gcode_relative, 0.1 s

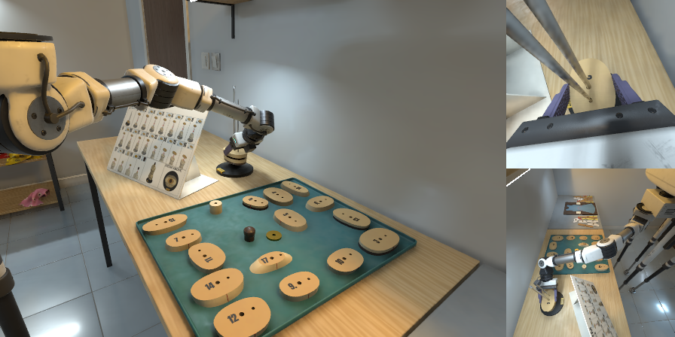R 851 391 86, -2 77 -64, 100 3 0, 75. Base. Camera 280 -532 447, 54 76 -37, 82 -57 2

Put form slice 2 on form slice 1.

G91 G1 X0.0 Y0.0 Z-2.4 A0.0 B0.0 C0.0 S71.3
